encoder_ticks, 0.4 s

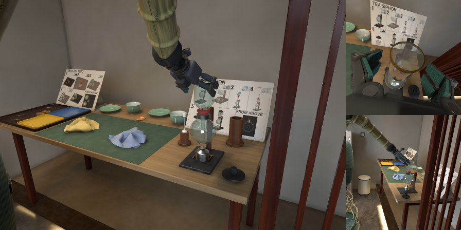R joints 155 17 29 116 66 25 100, 800 -58 307, 79 16 -60, 20 -98 1, 102. Torso joints 519. Base. Camera 207 -612 473, 61 73 -31, 77 -64 -1
3812,2238,2380,3371,2801,2336,3182,102,519,0,0,2048

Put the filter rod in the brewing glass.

3873,2207,2419,3387,2995,2323,3041,102,519,0,0,2048
